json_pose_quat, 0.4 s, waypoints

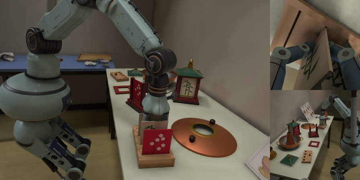R 452 -359 57, 0 5 -100, 4 -100 -5, 1, tips 0 -9 147, 6 5 147, -7 5 146. Base. Camera 336 -851 411, 9 92 -37, 100 -7 5
{"arm": {"position": [0.452, -0.359, 0.057], "rotation": [0.025, -0.999, -0.022, 0.000], "gripper": 0.001, "thumb": [0.000, -0.009, 0.147], "index": [0.006, 0.005, 0.147], "middle": [-0.007, 0.005, 0.146]}, "base": [0.000, 0.000, 0.000]}

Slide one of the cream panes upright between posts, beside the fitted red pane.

{"arm": {"position": [0.452, -0.359, 0.069], "gripper": 0.000, "thumb": [0.000, -0.002, 0.144], "index": [-0.001, -0.001, 0.142], "middle": [-0.001, 0.000, 0.142]}}
